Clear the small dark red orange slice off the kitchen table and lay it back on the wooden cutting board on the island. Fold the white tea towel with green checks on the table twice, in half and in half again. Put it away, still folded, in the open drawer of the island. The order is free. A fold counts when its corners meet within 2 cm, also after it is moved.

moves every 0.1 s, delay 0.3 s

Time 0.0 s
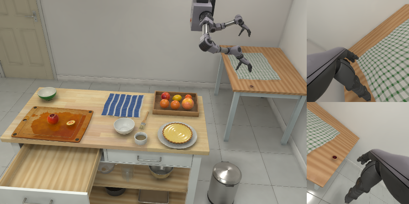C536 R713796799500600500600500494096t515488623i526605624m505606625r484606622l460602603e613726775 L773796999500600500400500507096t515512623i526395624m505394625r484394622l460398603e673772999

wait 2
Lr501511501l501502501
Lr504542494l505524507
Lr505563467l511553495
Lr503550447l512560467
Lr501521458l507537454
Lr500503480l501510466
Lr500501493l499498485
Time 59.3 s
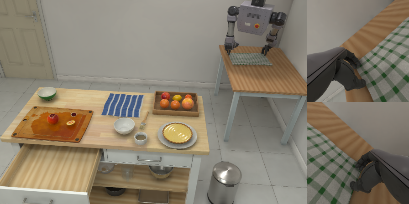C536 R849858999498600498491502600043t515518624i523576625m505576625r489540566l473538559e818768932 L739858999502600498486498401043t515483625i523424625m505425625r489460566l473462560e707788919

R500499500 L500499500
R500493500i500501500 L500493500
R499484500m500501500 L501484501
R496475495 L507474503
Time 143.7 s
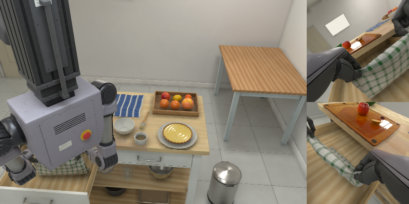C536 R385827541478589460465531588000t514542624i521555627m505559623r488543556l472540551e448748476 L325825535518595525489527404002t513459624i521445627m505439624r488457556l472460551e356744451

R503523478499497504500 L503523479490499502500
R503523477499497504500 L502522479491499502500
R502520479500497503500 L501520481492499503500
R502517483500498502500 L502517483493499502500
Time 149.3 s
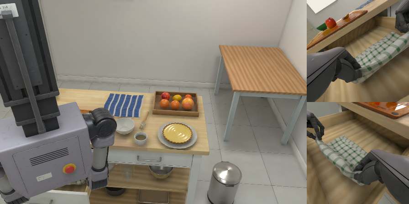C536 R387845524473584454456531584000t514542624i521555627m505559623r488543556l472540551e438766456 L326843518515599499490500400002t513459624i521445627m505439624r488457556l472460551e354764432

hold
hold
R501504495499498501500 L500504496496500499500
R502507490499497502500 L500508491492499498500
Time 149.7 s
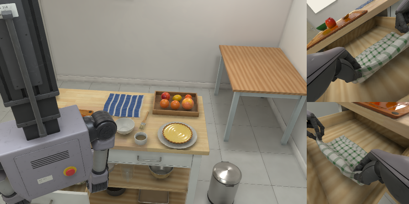C536 R387845524472584454456531584000t514542624i521555627m505559623r488543556l472540551e438767456 L326843518515599499490500400002t513459624i521445627m505439624r488457556l472460551e354766432

R502509486498497503500 L500510488489499498500
R502510486498496503500 L501511488488499498500
R502510487499496502500 L501511490488499498500
R502509489501497502500 L501510492489499498500
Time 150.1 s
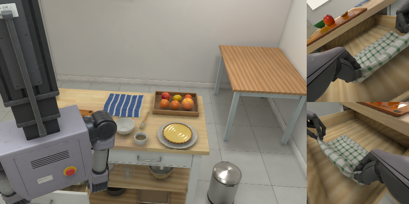C536 R387847521472583452453531582000t514542624i521555627m505559623r488543556l472540551e439767455 L326845515517598492491493401002t513459624i521445627m505439624r488457556l472460551e353765433

R501508490502498501500 L500510492489499499500
R501508491503498501500 L500510493488498500500
R501508492503498501500 L500509495488498501500
R501508492503498501500 L501509496488498501500
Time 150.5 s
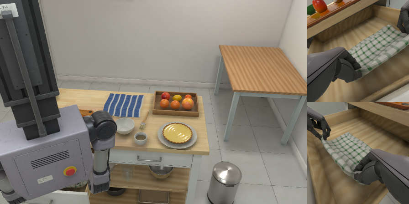C536 R388851516472582451448530580000t514542624i521555627m505559623r488543556l472540551e440767453 L327850511520595476492477403002t513459624i521445627m505439624r488457556l472460551e351764438

R501508492503498501500 L501509495489498500500
R500507493 L500509495490499500500
R500504496501499501500 L500505497493499500500
L500502499
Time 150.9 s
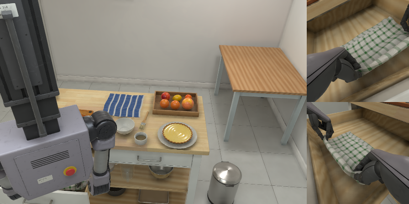C536 R388854513473584454446526580000t514542624i521555627m505559623r488543556l472540551e441767451 L327854508521590461495461408002t513459624i521445627m505439624r488457556l472460551e349761445

R501500500 L500500500
hold
hold
hold
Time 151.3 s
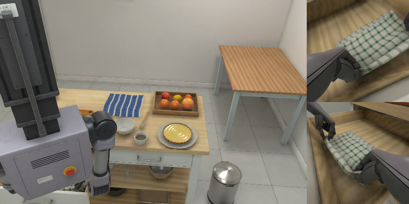C536 R388856512472585455445524580000t514542624i521555627m505559623r488543556l472540551e441767451 L327855506521586454496454411002t513459624i521445627m505439624r488457556l472460551e348760448

Rt503517493i499485495m500497499r500500501l500500501 Lt504481492i499515494m500506497r500500501l500500501
Rt502503498i500496498m500502501r500499504l500499504 Lt503494497i500503498m500501499r500501504l500501504
Rt501488500i501510500m500508502r500497507l501498506 Lt502509500i501492499m500495501r500503507l500501506
Rt501483500i501514499m500510502r500499506l500499506 Lt502515501i501487500m500493502r500501506l501502507
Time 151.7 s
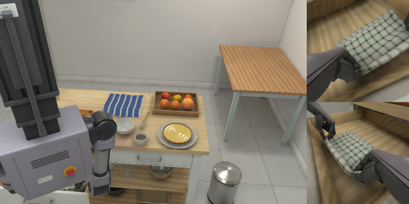C536 R388856512472585455445524580000t514542624i521556627m505559623r488543556l472540551e441767451 L327855506521586454496454411002t513459624i521445627m505439624r488457556l472460551e348760448

Rt501483501i502516499r500499506l500499504 Lt501517501i501487499r500501506
Rt500491501i501508498r500500504l500499503 Lt500509500i501494499r500500504
Lt500502500l500500501
Li500501500
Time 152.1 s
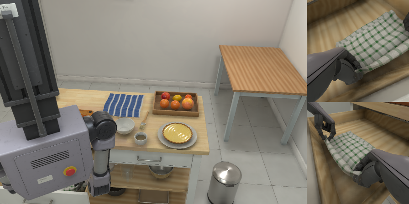C536 R388856511472585454444525579022t515529624i522565627m505567625r489541562l473539557e441767451 L327855506521586454496454411019t515469625i522435626m505434625r489459562l473462558e348760448

Rt500501500
hold
hold
hold
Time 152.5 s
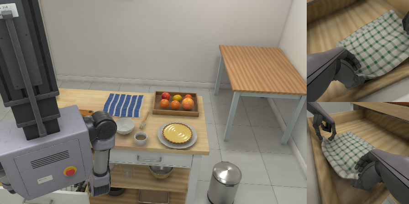C536 R388856512472585454444525579031t515523625i523570625m505569625r489540566l473537559e441767451 L327855506521586454496454411027t515474625i522432625m505432626r489460566l473462559e348760448

R500499498 L500499500
R500496496498499500500 L500496499498500500500
R500493494496499500500 L500493498497500499500
R500492495494500500500 L500492499497500498500
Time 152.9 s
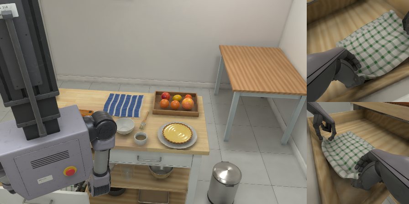C536 R388856512472585455444524579030t515524625i523570625m505569625r489540566l473537559e441767450 L327855506521586454496454411026t515474625i522432626m505432626r489460566l473462560e348760448

R500490495493500500500 L500489500496500497500
R500485495491500500500 L500485500495500497500
R500480495491500501500 L499479502497500497500
R499477497492501501500 L499477502501500498500
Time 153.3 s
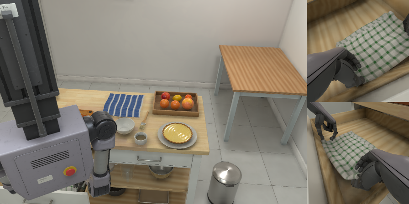C536 R388853509472582449444529578030t515524625i523570625m505569625r489540566l473537559e441767450 L327852506523584451495451413026t515474625i522432626m505432626r489460566l473462560e348760448

R499476499494501501500 L500477502504499498500
R499476501496500501500 L500477502506499498500
R500482502497500501500 L500482503506500499500
hold
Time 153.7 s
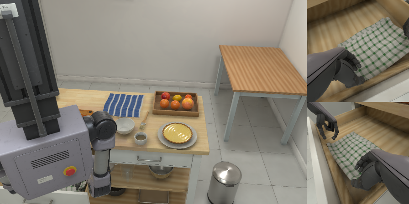C536 R388844507471575441444537574030t515524625i523570625m505569625r489540566l473537559e442767449 L327844506526583450494450414026t515474625i522432626m505432626r489460566l473462560e349761446

hold
L500500500
hold
R500500500
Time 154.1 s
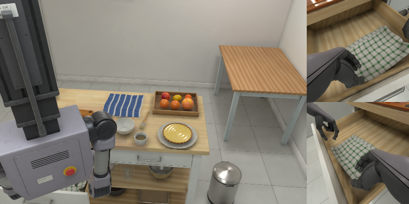C536 R388838508470573438444539573030t515524625i523570625m505569625r489540566l473537559e442767448 L327838507527585455494455411026t515474625i522432626m505432626r489460566l473462560e351762442

R500500501501500499500 L499500501
R501499507503500498500 L498500507504501500500
R502499514506499498500 L497500514508503501500
R503499522509499497500 L496499520512504503500
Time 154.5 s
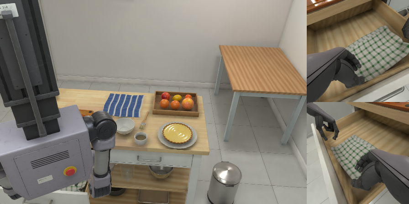C536 R388838508471573438444539573030t515524625i523570625m505569625r489540566l473537559e442767448 L327838507527585455494455411026t515474625i522432626m505432626r489460566l473462560e351762443

R504499527511499496500 L495499525515505503500
R504499528512499495500 L494500527516505503500
R504501528512499495500 L493501526517505503500
R504503528512499495500 L494503525516504504500
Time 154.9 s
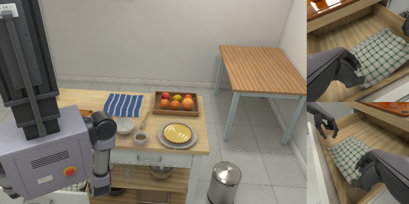C536 R389838514474579445445534576030t515524625i523570625m505569625r489540566l473537559e441767451 L326838514523591465491466406026t515474625i522432626m505432626r489460566l473462560e350762444

R505505527513498495500 L495506523514503504500
R504508526515498494500 L495509524510500504500
R504511526516498494500 L494511523508498505500
R503514525516498494500 L495514522506496505500
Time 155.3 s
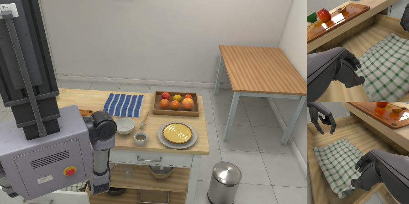C536 R391839526481589459446525580030t515524625i523570625m505569625r489540566l473537559e440767455 L323839525517597485485487402026t515474625i522432626m505432626r489460566l473462560e348761446

R505515524516498493500 L496515521506496505500
R504513520513499494500 L496513517505497504500
R502510515511499496500 L497510512504497504500
R501506509507499498500 L498506507
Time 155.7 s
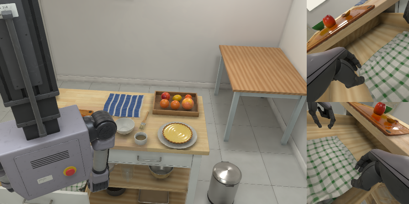C536 R393844538490597479445512582030t515524625i523570625m505569625r489540566l473537559e438767458 L321844535511599496489497401026t515474625i522432626m505432626r489460566l473462560e345757453

hold
hold
hold
hold
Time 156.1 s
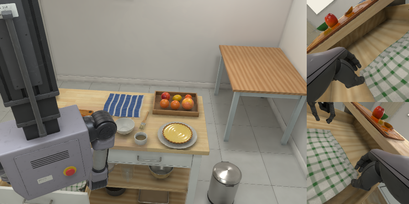C536 R394848544495600492444504582030t515524625i523570625m505569625r489540566l473537559e437767460 L320848540507600500492501400026t515474625i522432626m505432626r489460566l473462560e343754458

hold
L501500500
R500501499
hold
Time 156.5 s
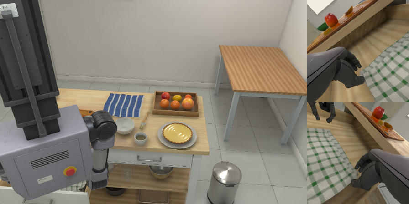C536 R394848544495600492444504583030t515524625i523570625m505569625r489540566l473537559e437767459 L319848540507600501492501400026t515474625i522432626m505432626r489460566l473462560e343754458

hold
hold
R498507502499504496500t500496500i500503500m500504500
R495514505498508493500t500493500i501507500m500507500
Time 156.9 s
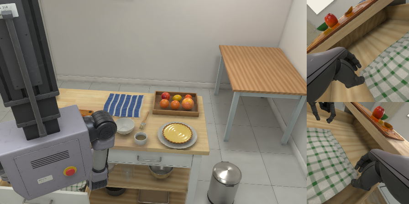C536 R394848544495600492444504583030t515524625i523570625m505569625r489540566l473537559e437767459 L320848540507600500492501400026t515474625i522432626m505432626r489460566l473462560e343754457

R492517507498509492500t500493500m500507500
R494515507499508493500
R497510503499505496500m500502500
hold
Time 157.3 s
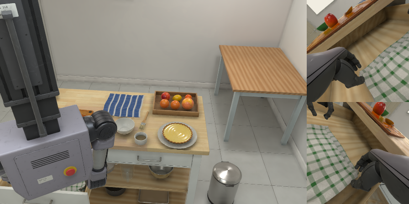C536 R393852545501600490450509586039t515520625i523574625m505574625r489540566l473537559e432766463 L320848540507600500492501400026t515474625i522432626m505432626r489460566l473462560e343754457

R500500500
hold
L500500500
hold
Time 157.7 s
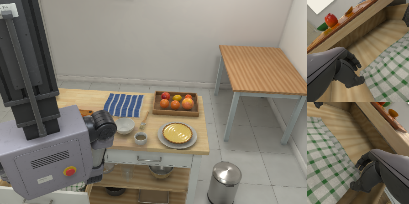C536 R392855546505599489456512589045t515517625i523577625m505577625r489540566l473537559e430766466 L320848540507600500492501400026t515474625i522432626m505432626r489460566l473462560e343754457

R500501500500501500500
R499503500500502500500
R499505501500503501500
R499505501500503501500
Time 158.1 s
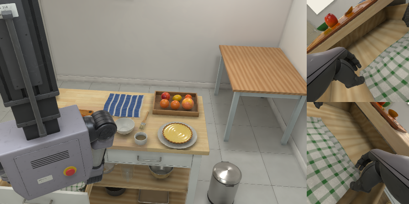C536 R392855546505599489456512589045t515517625i523577625m505577625r489540566l473537559e430766466 L320848540507600500492501400026t515474625i522432626m505432626r489460566l473462560e343754457

R500505502500503501500
R499505501499503501500
R499505501
R500505500500501501500
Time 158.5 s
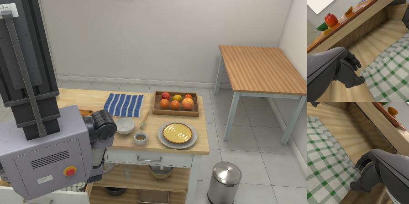C536 R392857547503599488459512591045t515517625i523577625m505577625r489540566l473537559e429765468 L320848540507600500492501400026t515474625i522432626m505432626r489460566l473462560e343754457

R500505500
R500505500
R500505501
R500505500
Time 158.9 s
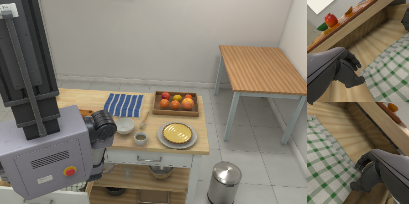C536 R392859547502599488461512592045t515517625i523577625m505577625r489540566l473537559e429765469 L320848540507600501492501400026t515474625i522432626m505432626r489460566l473462560e343754457

R500504500
hold
hold
hold
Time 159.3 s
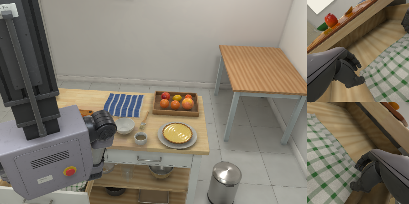C536 R391861547502599488461512592045t515517625i523577625m505577625r489540566l473537559e429765471 L320848540507600501492501400026t515474625i522432626m505432626r489460566l473462560e343754457

R500499499t500503500i500499501m500499501
R500498499t500506500i500496501m500496501
Ri500495500m500495500
Rt500505500i499494500m500494500
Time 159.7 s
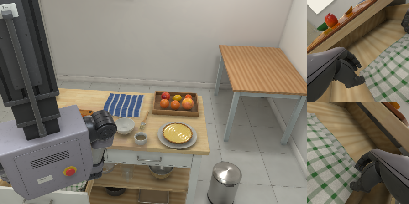C536 R391861547502599488461512592045t515517625i523577625m505577625r489540566l473537559e429765471 L320848540507600500492501400026t515474625i522432626m505432626r489460566l473462560e343754457

Rt500505500i499494500m500494500
Ri499494500m500494500
Rt500505500i499493500m500494500
Rt500505500i499493500m500494500
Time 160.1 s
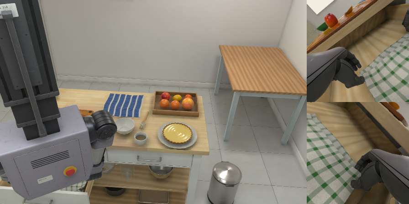C536 R391861547502599488461512592032t515523625i523571626m505571626r489540566l473537559e429765470 L320848540507600500492501400026t515474625i522432626m505432626r489460566l473462560e343754457

Rt500505500i499494500m500494500
Rt500505500i499493500m500494500
Rt500505500i499493500m500494500
Rt500505499i499493499m500494499
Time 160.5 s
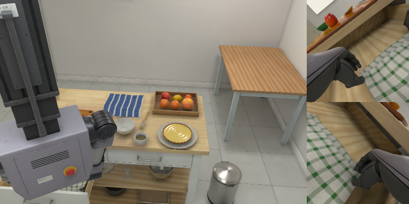C536 R391861547502599488461512592019t515529625i522563626m505563626r489540566l473537559e429765470 L320848540507600500492501400026t515474625i522432626m505432626r489460566l473462560e343754457

Rt500506499i499492499m500494499
Rt500505500m500494500
Ri500494499m500495500
Rt500505500m500494500
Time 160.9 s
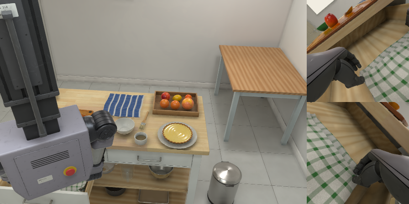C536 R391861547502599488461512592005t515535624i521554626m505556625r489540566l473537559e429765470 L320848540507600500492501400026t515474625i522432626m505432626r489460566l473462560e343754457

Rt500507499m500494499
Rt500506498m500497498
R500498500t501514496i499492497m500494496r500500499l500500499
R500496500t502520493i499489496m500491495r500500497l500500497
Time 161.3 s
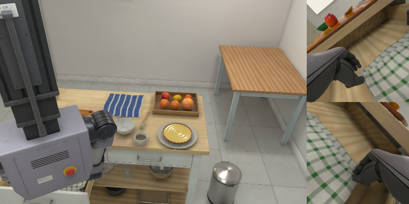C536 R391861547502599488461512592000t515536625i521551626m505551627r489540566l473537559e429765470 L320848540507600500492501400026t515474625i522432626m505432626r489460566l473462560e343754457

R500494500t502522492i499487495m500489495
R500493500r500500497l500500497
Rr500500497l500500498
Rm500490494l500500498
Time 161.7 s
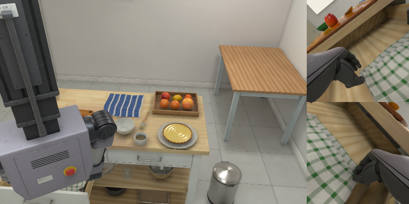C536 R391860547501599488461512592000t515537625i521551626m505550626r489540564l473537557e429765469 L320848540507600500492501400026t515474625i522432626m505432626r489460566l473462560e343754457

Rr500500497l500500498
Rl500501498
Rr500501497l500501498
Rl500501498
